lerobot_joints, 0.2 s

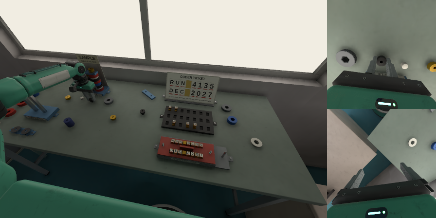R joints 100 91 -83 110 -84 106 -124, 428 -548 231, -1 -1 -100, 58 81 -1, 110. L joints 85 59 -98 65 93 -78 5, 660 566 24, 0 0 -100, 1 100 0, 27. Torso joints 621. Base. Camera 134 13 563, 69 12 -72, 17 -99 0
{"right_j1.pos": 99.7, "right_j2.pos": 90.5, "right_j3.pos": -82.6, "right_j4.pos": 109.9, "right_j5.pos": -84.4, "right_j6.pos": 106.3, "right_j7.pos": -124.2, "right_grip.pos": 100, "left_j1.pos": 85.0, "left_j2.pos": 58.7, "left_j3.pos": -97.6, "left_j4.pos": 64.6, "left_j5.pos": 92.7, "left_j6.pos": -77.9, "left_j7.pos": 5.1, "left_grip.pos": 25, "t1.pos": 621.2, "forward.pos": 0.0, "left.pos": 0.0, "turn_left.pos": 0.0}

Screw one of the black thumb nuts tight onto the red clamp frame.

{"right_j1.pos": 99.6, "right_j2.pos": 90.6, "right_j3.pos": -82.7, "right_j4.pos": 110.0, "right_j5.pos": -84.5, "right_j6.pos": 106.0, "right_j7.pos": -124.3, "right_grip.pos": 100, "left_j1.pos": 87.0, "left_j2.pos": 59.0, "left_j3.pos": -98.8, "left_j4.pos": 65.1, "left_j5.pos": 93.3, "left_j6.pos": -78.7, "left_j7.pos": 5.3, "left_grip.pos": 21, "t1.pos": 623.1, "forward.pos": 0.1, "left.pos": 0.0, "turn_left.pos": 0.0}
